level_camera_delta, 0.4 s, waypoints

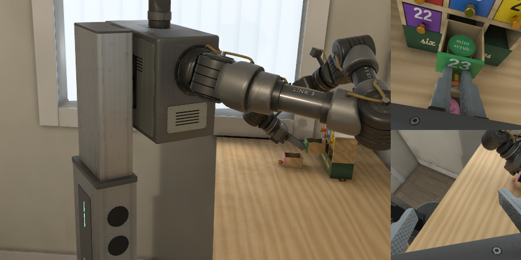R 292 364 1369, -49 62 62, 79 1 61, 110. L 411 614 1668, 84 54 -5, -6 0 -100, 12. Base. Camera 693, 1 32 95, 100 -4 0

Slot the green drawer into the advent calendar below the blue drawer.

R500500500 L522501498501500501488 B500500500
